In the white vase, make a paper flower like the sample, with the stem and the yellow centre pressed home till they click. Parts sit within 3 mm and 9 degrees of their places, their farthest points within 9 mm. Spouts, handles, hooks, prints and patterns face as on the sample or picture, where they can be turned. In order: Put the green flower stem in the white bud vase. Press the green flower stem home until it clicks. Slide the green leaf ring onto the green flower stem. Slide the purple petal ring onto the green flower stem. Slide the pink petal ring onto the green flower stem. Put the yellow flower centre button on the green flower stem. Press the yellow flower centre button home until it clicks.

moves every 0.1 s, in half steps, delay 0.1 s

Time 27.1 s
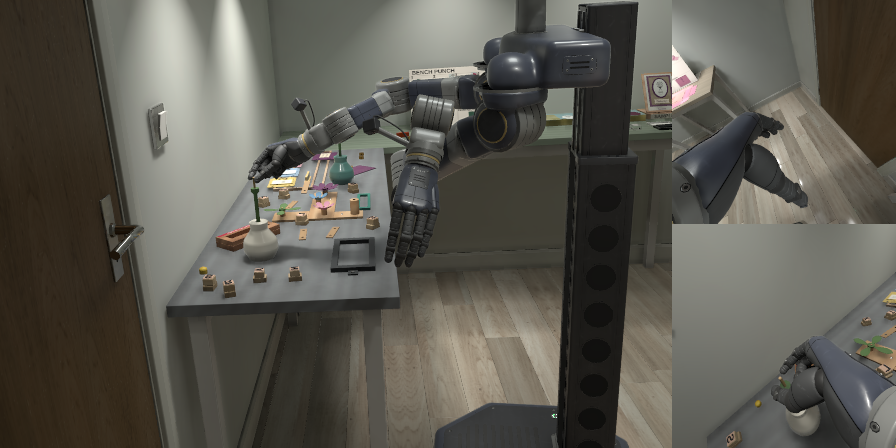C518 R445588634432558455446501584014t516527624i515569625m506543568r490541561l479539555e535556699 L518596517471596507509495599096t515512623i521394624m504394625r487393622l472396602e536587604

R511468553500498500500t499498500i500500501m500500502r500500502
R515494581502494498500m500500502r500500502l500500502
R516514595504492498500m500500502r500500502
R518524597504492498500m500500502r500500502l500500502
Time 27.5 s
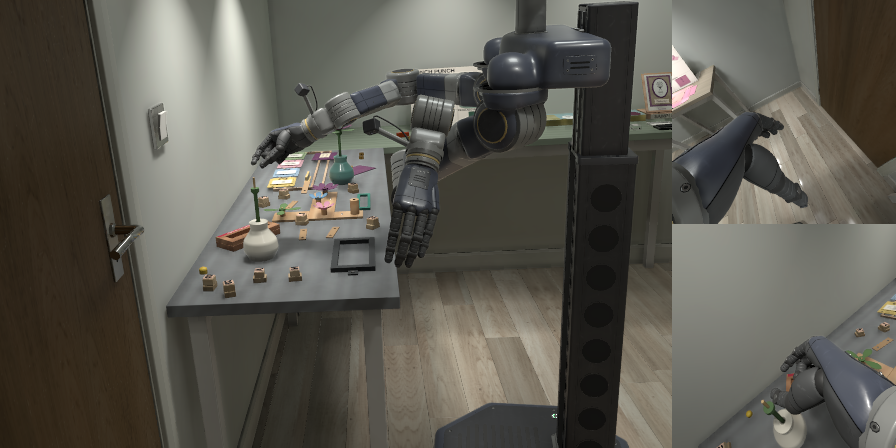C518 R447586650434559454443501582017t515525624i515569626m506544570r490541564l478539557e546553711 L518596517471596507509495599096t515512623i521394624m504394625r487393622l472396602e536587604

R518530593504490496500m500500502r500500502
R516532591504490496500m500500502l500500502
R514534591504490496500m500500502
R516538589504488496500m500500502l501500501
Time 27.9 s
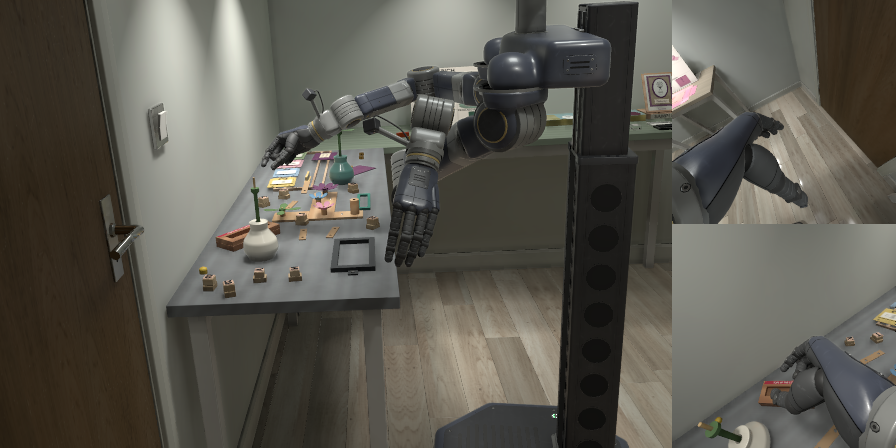C518 R451593671440563451437500578017t515524624i515569626m506543573r490541566l478539559e561554721 L518596517471596507509495599096t515512623i521394624m504394625r487393622l472396602e536587604

R516540589506488495500
R514542587506490495500
R513544585504490496500
R513548583504492496500e508460501
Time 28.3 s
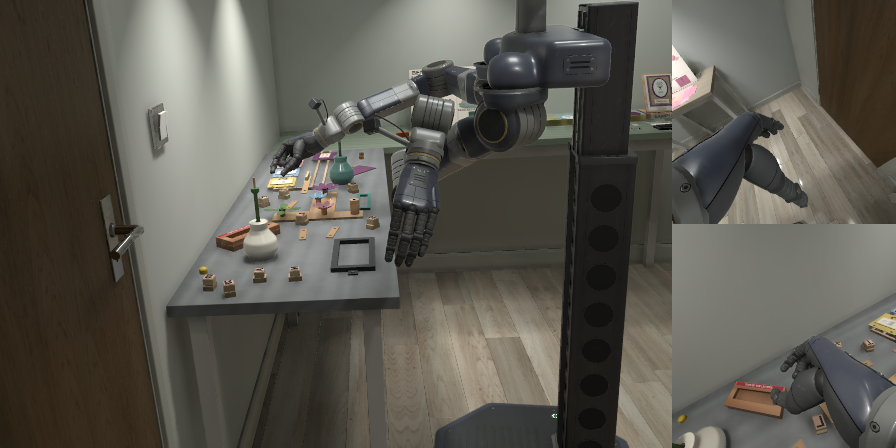C518 R454603690446566448430500572017t515525624i515569626m506543574r490541566l479539559e570550725 L518595517471596507509496599096t515512623i521394624m504394625r487393622l472396602e536587604

R511550579504492496500
R509552578504492498500
R506552572
R503552558
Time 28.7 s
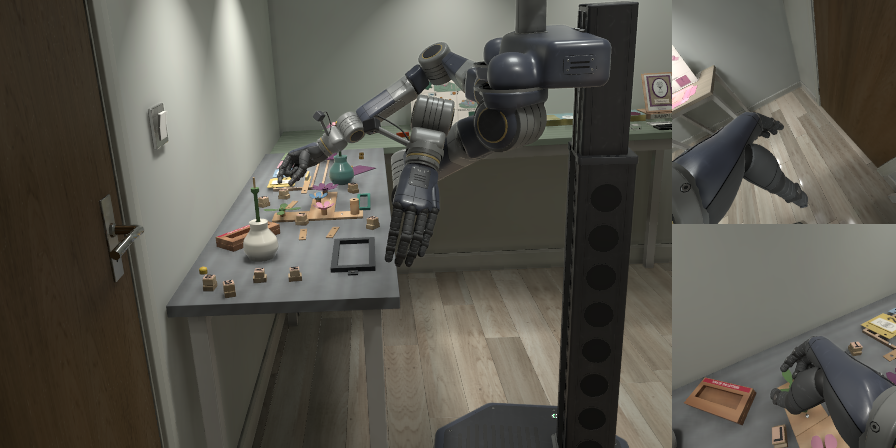C518 R456616708450568447427500568017t515525624i515569626m506543574r490541566l479539559e566540722 L518595517471596507509496599096t515512623i521394624m504394625r487393622l472396602e536587604

R497550534
R495544514
R496526504
hold
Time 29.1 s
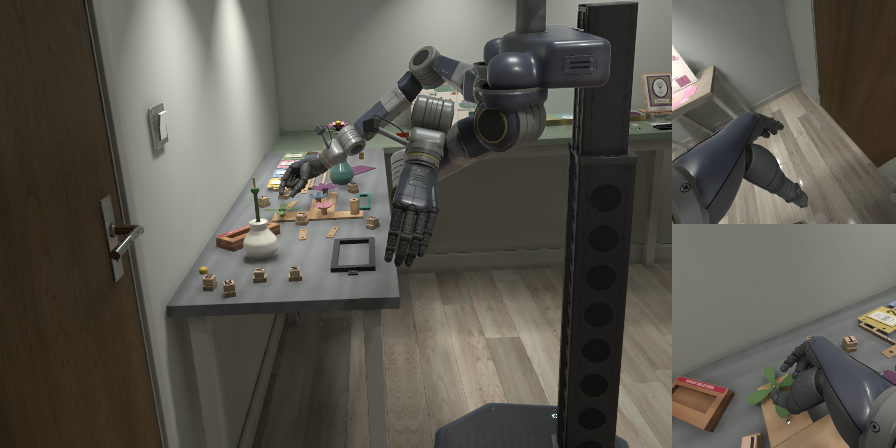C518 R455625714450568447427500568017t515525624i515569626m506543574r490541566l479539559e561544721 L518595517471596507509496599096t515512623i521394624m504394625r487393622l472396602e536587604

hold
hold
hold
hold
R493506487
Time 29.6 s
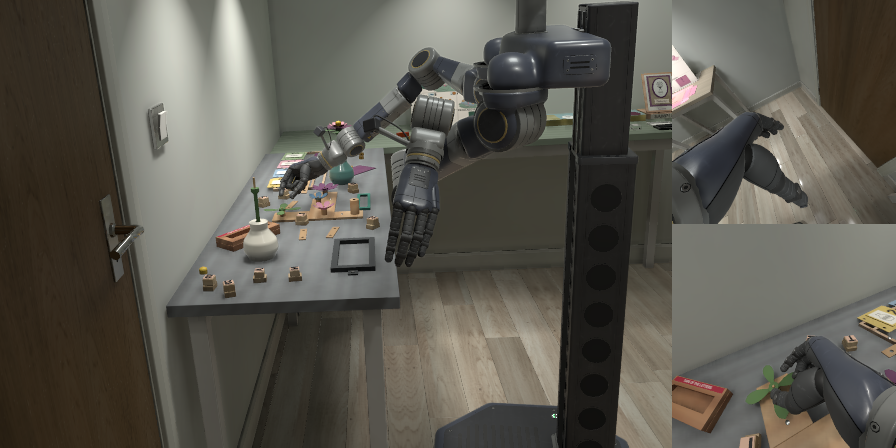C518 R455625714450568447427500568017t515525624i515569626m506543574r490541566l479539559e561544721 L518595517471596507509496599096t515512623i521394624m504394625r487393622l472396602e536587604

R484514477
R484522479
R491524485
R495524492
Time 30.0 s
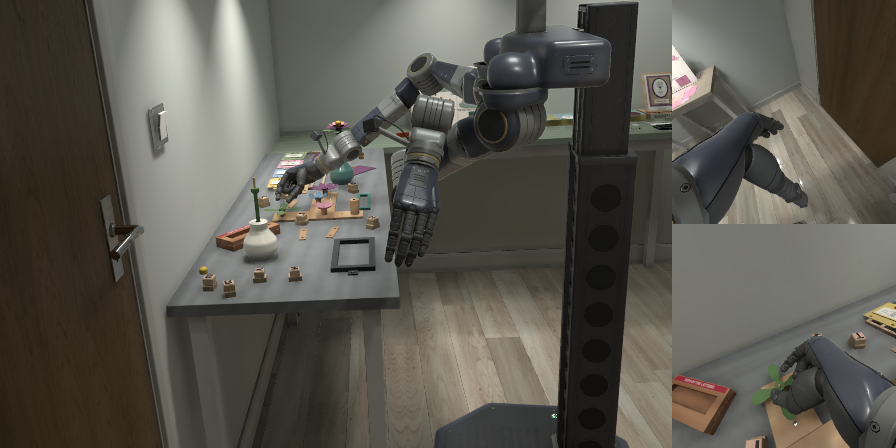C518 R452629710450568447427500568017t515525624i515569626m506543574r490541566l479539559e559550720 L518596517471596507509496599096t515512623i521394624m504394625r487393622l472396602e536587604

R500520496
R502516496
R502512498
R502506496
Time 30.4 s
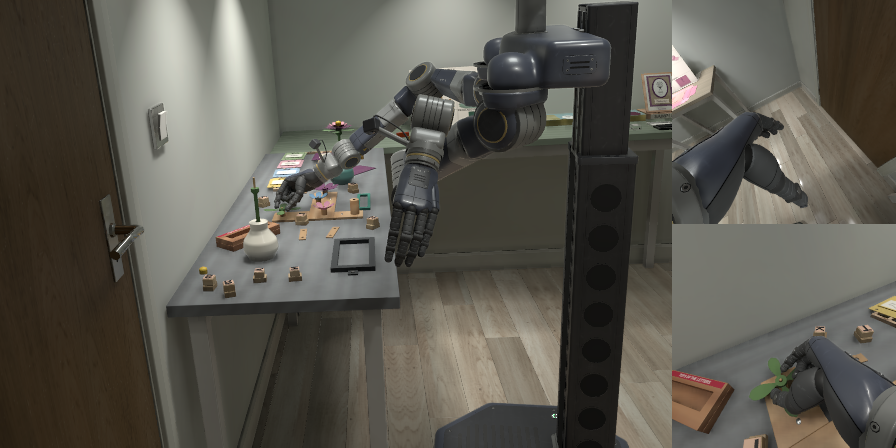C518 R451634710450568447427500568017t515525624i515569626m506543574r490541566l479539559e559555720 L518595517471596507509496599096t515512623i521394624m504394625r487393622l472396602e536587604

hold
hold
hold
R502498498
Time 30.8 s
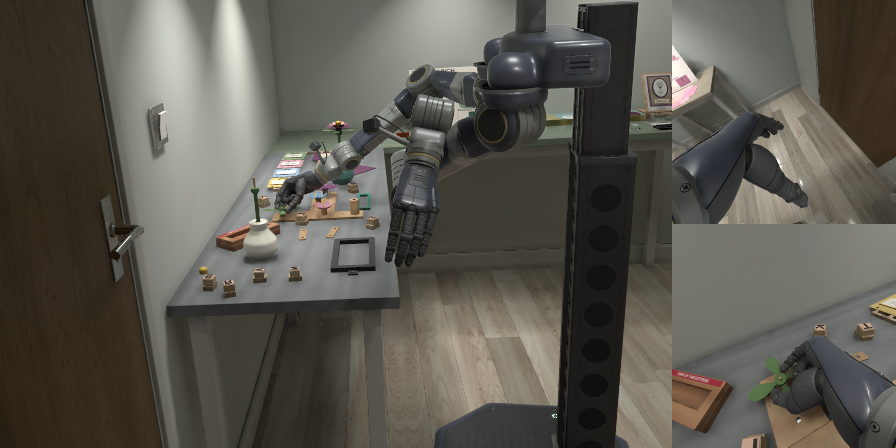C518 R451634710450568447427500568017t515525624i515569626m506543574r490541566l479539559e559555720 L518596517471596507509496599096t515512623i521394624m504394625r487393622l472396602e536587604

hold
hold
Rt500501500i500499500
Rt500505500i500495500
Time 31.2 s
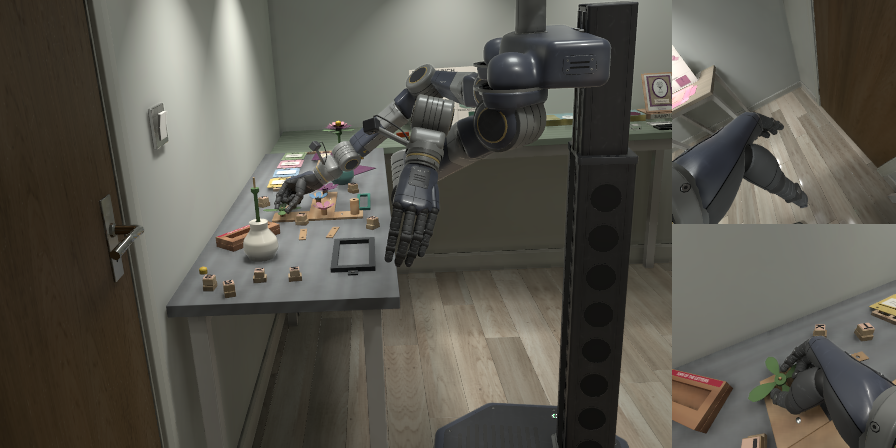C518 R451634710450568447427500568017t515525624i515569626m506543574r490541566l479539559e559555720 L518596517471596507509496599096t515512623i521394624m504394625r487393622l472396602e536587604

hold
Rt500505500i500494500
Rt500504500i500494500
Rt500504500i501494500
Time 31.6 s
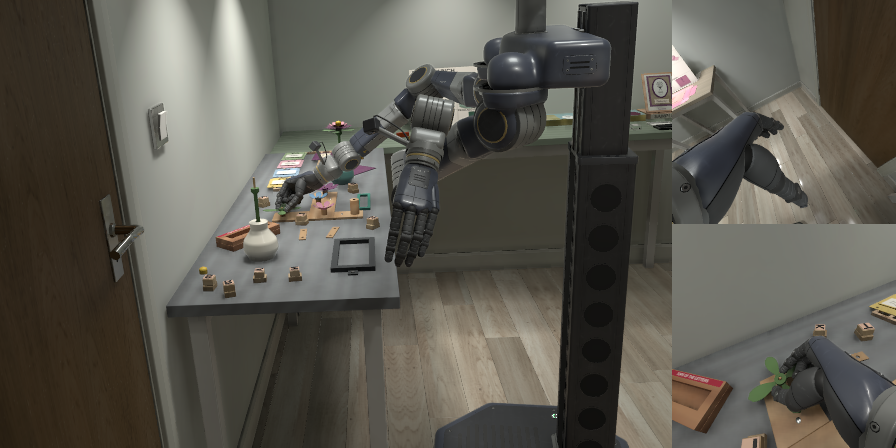C518 R451634710450568447427500568009t515529624i515564626m506543574r490541566l479539559e559555720 L518595517471596507509496599096t515512623i521394624m504394625r487393622l472396602e536587604

Rt500505500i500497500
Rt500506499i500499499
Rt500504499i501493498
Rt500507498i502488497m500500497r500500498l500500498
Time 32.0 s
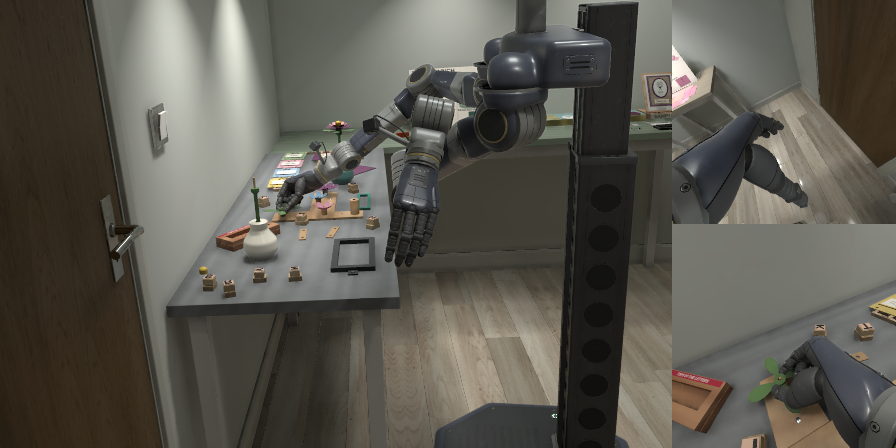C518 R451634710450568447427500568007t515531625i515564626m506543574r490541566l479539559e559555720 L518595517471596507509496599096t515512623i521394624m504394625r487393622l472396602e536587604

Rr500500497
Rt500508497m500500497l500500497
Rm500500497r500500497
Ri501491497m500500497r500500497l501501498
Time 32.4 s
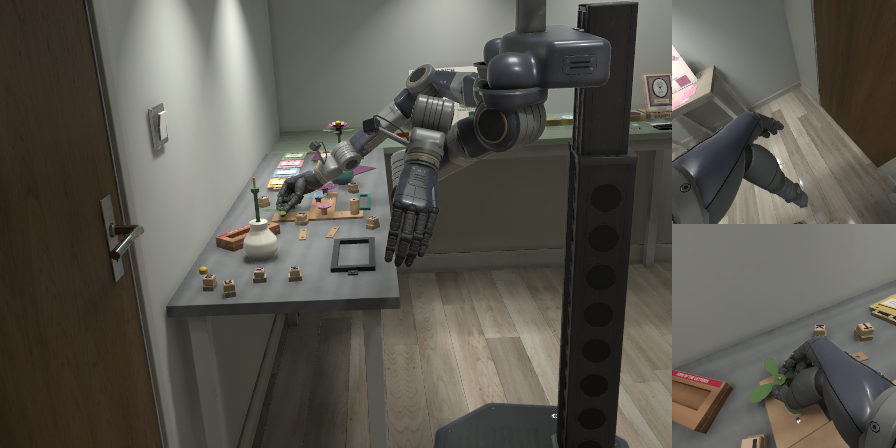C518 R451634710450568447427500568007t515531624i516561626m506543571r490541563l479539557e559555720 L518595517471596507509496599096t515512623i521394624m504394625r487393622l472396602e536587604

Rt501508498m500500497l501501498
Rm500500497r500500497l500501498
hold
Rm500500497r499501498l500500498
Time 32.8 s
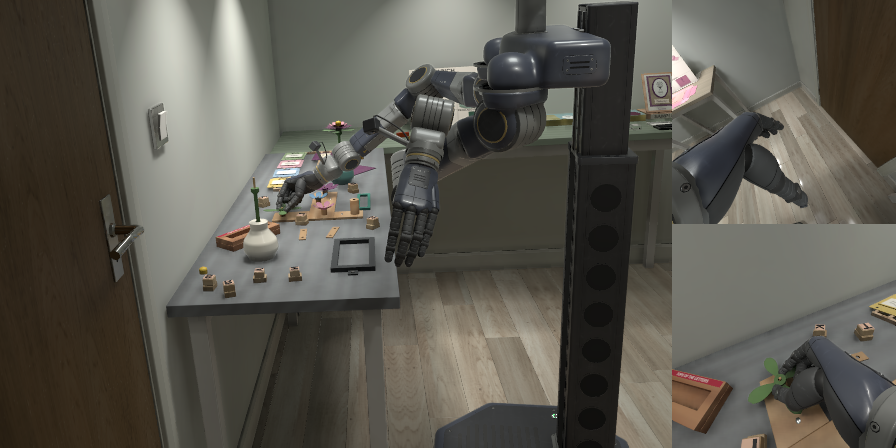C518 R451634710450568447427500568007t515531624i516561626m507544566r490541559l479541554e559555720 L518595517471596507509496599096t515512623i521394624m504394625r487393622l472396602e536587604

R502498496
hold
Rm500501499r500501499l500501499
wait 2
R502482496
R501462494
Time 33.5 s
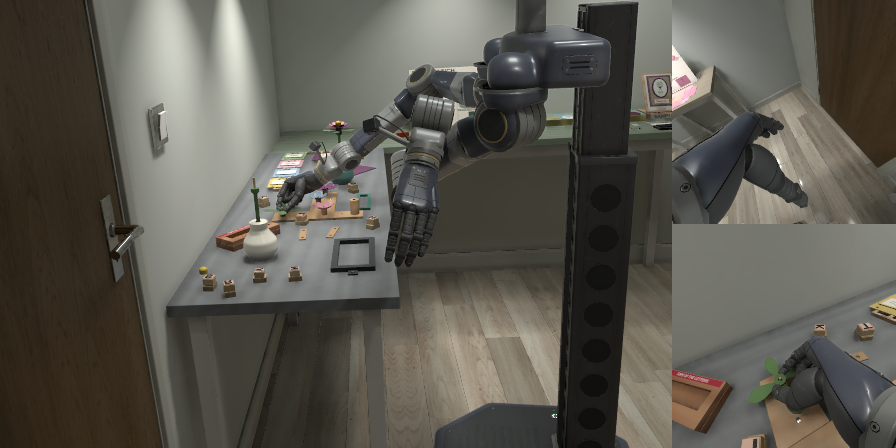C518 R451633710450568447427500568007t515531624i516561626m507545564r490542557l478542552e559554720 L518596518471596507509496599096t515512623i521394624m504394625r487393622l472396602e536587604

R503446484
R501438470500502500500
R498434452500504500500
R497430438502506500500e529522516
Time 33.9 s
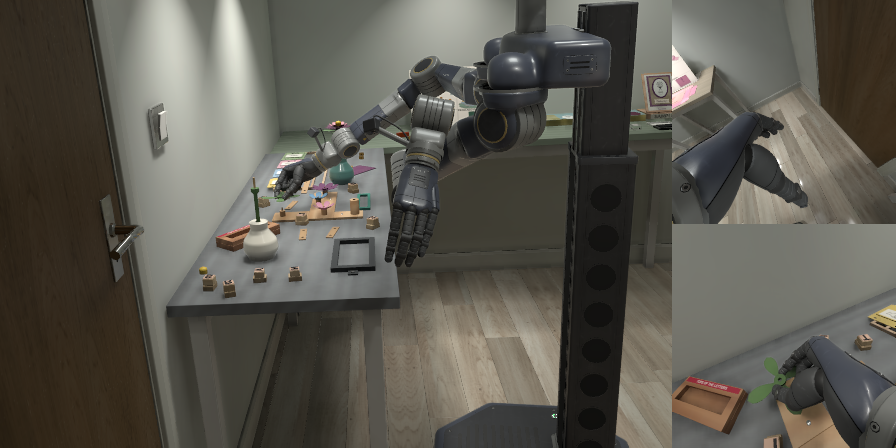C518 R451620703449568448428500570007t515530624i516561626m507545564r490542557l478542552e564551723 L518596517471596507509496599096t515512623i521394624m504394625r487393622l472396602e536587604

R496428430500506500500e512522505
R496430426500508500500e498514498
R495434424500510500500e481504492
R495436420500510502500e473494488
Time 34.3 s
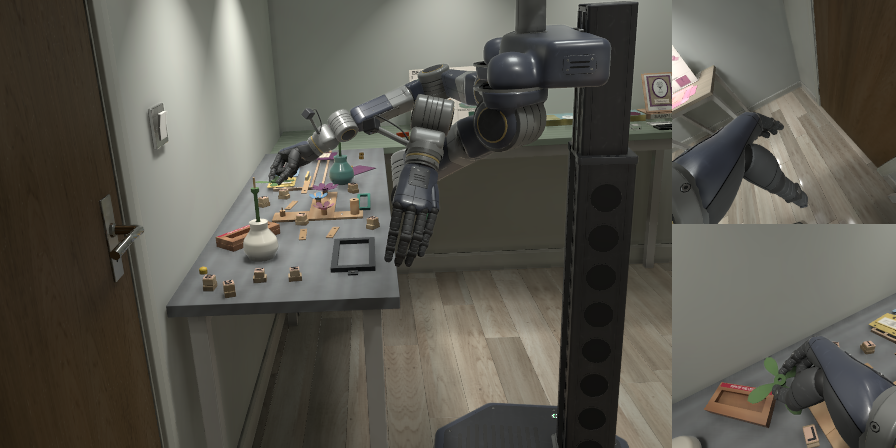C518 R449605688446569451433500574007t515530624i516561626m507545564r490542557l478542552e565554723 L518595517471596507509495599096t515512623i521394624m504394625r487393622l472396602e536587604

R495440418500508500500
R495442416500508500500
R495446414500510500500
R495448414500510500500
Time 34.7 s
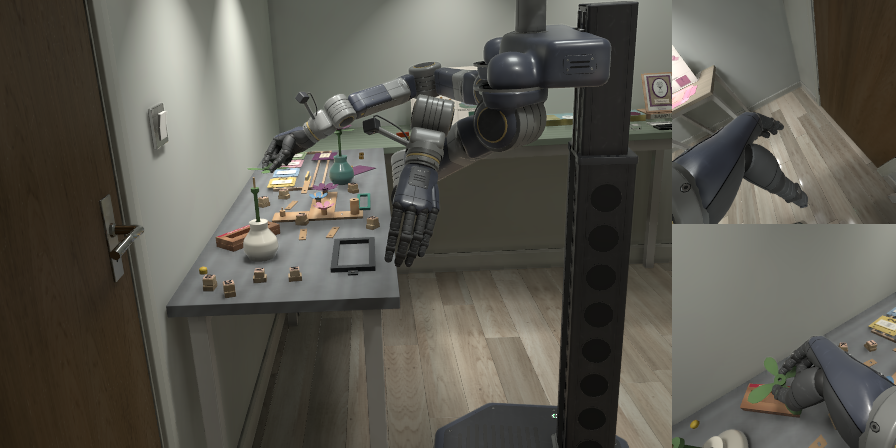C518 R448592670443569455438500579007t515530624i516561626m507545564r490542557l478542552e556550718 L518596517471596507509496599096t515512623i521394624m504394625r487393622l472396602e536587604

R494450412500508500500
R494454410500508500500
R494458408500508502500
R494468408500506502500
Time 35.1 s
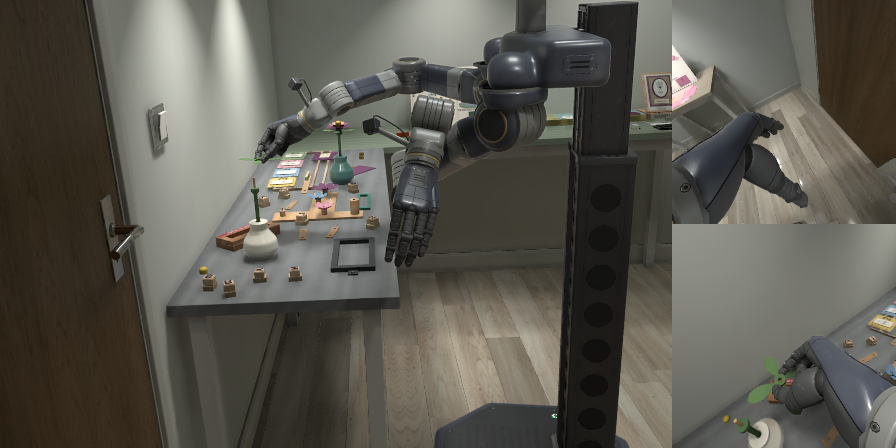C518 R446582650440568459444500583007t515531624i516561626m507545564r490542557l478542552e543545708 L518596517471596507509496599096t515512623i521394624m504394625r487393622l472396602e536587604

R494484412
R495502422
R496522448
R500534472
